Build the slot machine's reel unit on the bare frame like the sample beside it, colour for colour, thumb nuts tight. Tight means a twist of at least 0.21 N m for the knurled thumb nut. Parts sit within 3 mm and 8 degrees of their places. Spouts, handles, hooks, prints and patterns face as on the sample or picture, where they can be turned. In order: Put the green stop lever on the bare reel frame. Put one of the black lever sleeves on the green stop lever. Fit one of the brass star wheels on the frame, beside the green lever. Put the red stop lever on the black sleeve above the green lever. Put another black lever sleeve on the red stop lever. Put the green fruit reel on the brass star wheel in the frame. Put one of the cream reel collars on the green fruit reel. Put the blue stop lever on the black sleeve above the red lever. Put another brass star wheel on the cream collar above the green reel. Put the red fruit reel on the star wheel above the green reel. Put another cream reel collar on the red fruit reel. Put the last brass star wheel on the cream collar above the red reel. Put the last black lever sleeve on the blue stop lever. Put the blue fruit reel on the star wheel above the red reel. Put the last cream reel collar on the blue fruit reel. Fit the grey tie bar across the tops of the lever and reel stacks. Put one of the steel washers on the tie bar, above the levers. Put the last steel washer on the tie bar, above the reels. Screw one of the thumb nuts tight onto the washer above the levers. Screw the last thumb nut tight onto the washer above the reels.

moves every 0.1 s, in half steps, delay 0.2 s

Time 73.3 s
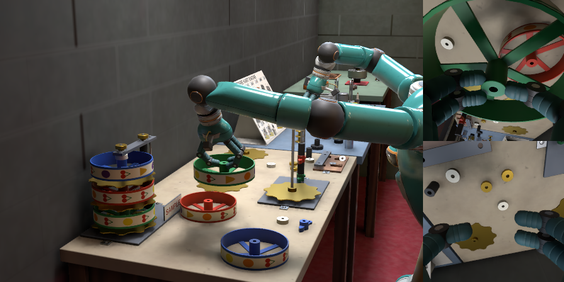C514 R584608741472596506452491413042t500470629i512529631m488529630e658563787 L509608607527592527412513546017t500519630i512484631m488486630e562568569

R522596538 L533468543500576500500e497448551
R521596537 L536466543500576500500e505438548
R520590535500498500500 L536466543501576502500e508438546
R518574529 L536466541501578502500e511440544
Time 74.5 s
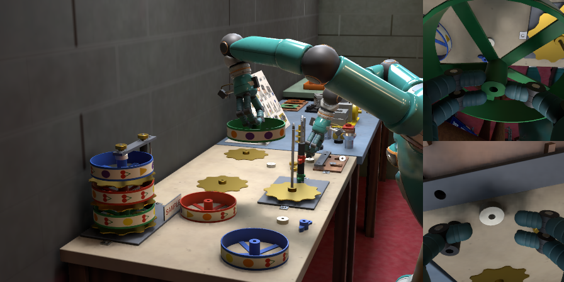C514 R592644756472596505453491412042t500470629i512529631m488529630e670572791 L531587632522593469558513581017t500519630i512484631m488486630e567539594

L538466540500576500500e516476508
L539470538501574502500e515478504
L541478537502574499500e514482500
L541484534502576499500e514484495
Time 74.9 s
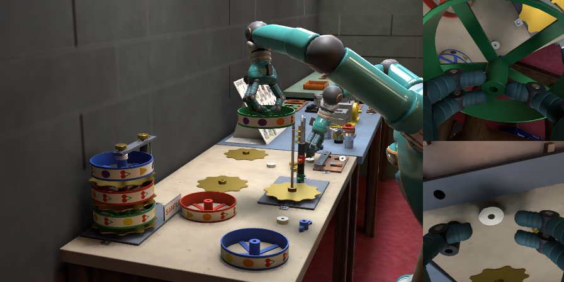C514 R592644756472596505453491412042t500470629i512529631m488529630e670572791 L538580639505592462590513543017t500519630i512484631m488486630e570535595

L543492536500576500500e510488493
L543500536501574502500e508492490
L544506538502574499500e505496489
L545512537502576499500e495508489
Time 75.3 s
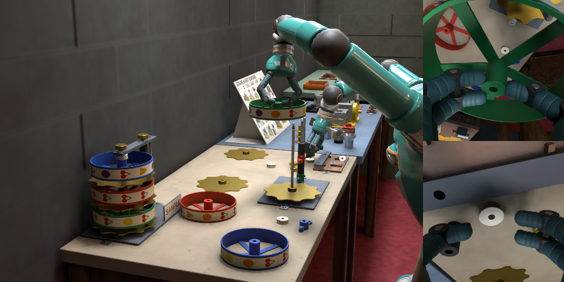C514 R592644756472596506453491412042t500470629i512529631m488529630e670572791 L548577648481592467597513481017t500519630i512484631m488486630e573531594

L544514535502572499500e492512489
L536514526502560499500e496508491
L525510519500544500500
L514504510500524500500
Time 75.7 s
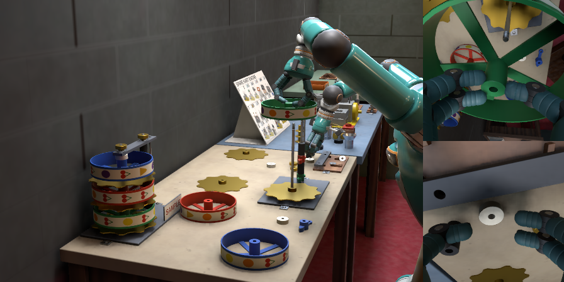C514 R592644756472596505453491412042t500470629i512529631m488529630e670572791 L556579656468593480577513438017t500519630i512484631m488486630e572532593

L505502504
hold
hold
hold
